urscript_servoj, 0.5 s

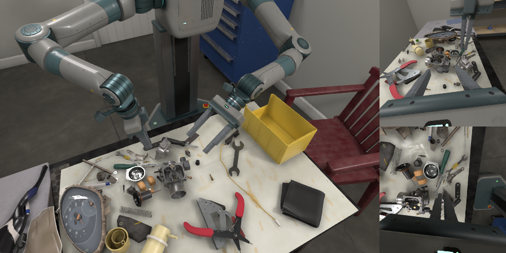R joints 81 71 -87 106 94 -76 138, 548 -416 108, 5 21 -98, -97 24 0, 8. L joints 66 9 -78 86 -107 38 -9, 631 -257 125, 16 -83 -53, -98 -19 0, 80. Torso joints 653. Camera 1120 -538 815, -60 30 -74, 44 90 1
servoj([1.4199, 1.2379, -1.5268, 1.8516, 1.6363, -1.3294, 2.4102]) # right
rq_move(239) # right
servoj([1.1458, 0.1553, -1.3682, 1.5019, -1.8609, 0.6554, -0.1646]) # left
rq_move(96) # left
set_torso([0.653])

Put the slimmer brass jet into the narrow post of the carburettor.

servoj([1.3284, 1.2146, -1.5854, 1.8071, 1.5776, -1.1992, 2.3610]) # right
rq_move(237) # right
servoj([1.0769, 0.0562, -1.3916, 1.3160, -1.8197, 0.5811, -0.3122]) # left
set_torso([0.652])
